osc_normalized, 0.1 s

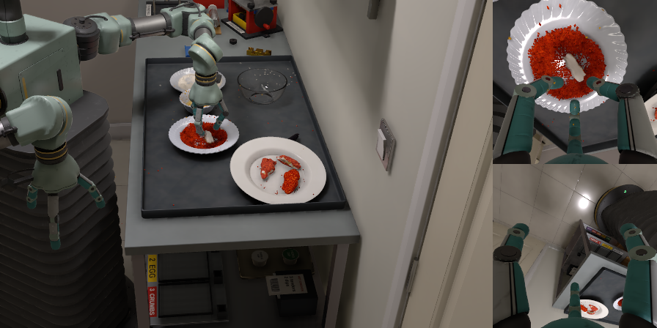R 417 -321 229, 0 0 -100, -50 86 0, 142, tips 0 -82 147, 71 41 147, -71 41 147. L 379 331 73, 0 0 -100, 80 60 0, 42, tips 0 30 147, 25 -14 147, -25 -15 147. Base. Camera 1189 -1067 1108, -35 73 -59, 89 46 3

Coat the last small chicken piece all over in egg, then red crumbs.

[0.000, 0.000, 0.000, 0.000, 0.000, 0.000, -1.00, 0.000, 0.000, 0.000, 0.000, 0.000, 0.000, 0.000, 0.000, 0.000, 0.009, 0.017, -0.010, -0.001, 0.008, 0.111, 0.48, 0.000, -0.009, -0.007, -0.010, 0.006, -0.003, 0.010, 0.007, -0.003, 0.000, 0.000, 0.000]
